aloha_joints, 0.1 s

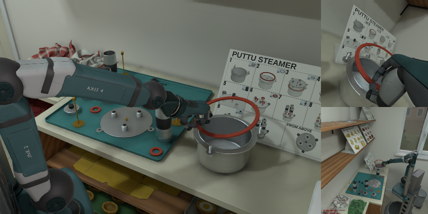R joints 1 -12 129 12 10, 519 15 148, 25 10 -96, 96 -14 24, 1, tips 17 35 107, 19 55 108, 7 45 63. Torso joints 474. Base. Camera 60 -690 781, 35 75 -56, 90 -43 -2
[0.011, -0.216, 2.256, 0.210, 0.168, 0.01, 0.017, 0.035, 0.107, 0.019, 0.055, 0.108, 0.007, 0.045, 0.063, 0.474, 0.000, 0.000, 0.000]

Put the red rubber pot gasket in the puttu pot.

[0.010, -0.197, 2.220, 0.277, 0.181, 0.00, 0.020, 0.046, 0.101, 0.022, 0.043, 0.100, 0.007, 0.045, 0.064, 0.474, 0.000, 0.000, 0.000]
